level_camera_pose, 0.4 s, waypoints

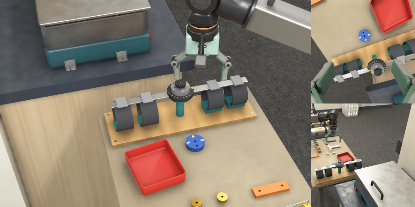R 89 730 875, 0 100 0, -100 1 7, 96. Camera 975, -1 68 73, 100 2 0
R522682469500600500400501507096

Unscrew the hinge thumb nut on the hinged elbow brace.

R516686485500600500454500589096
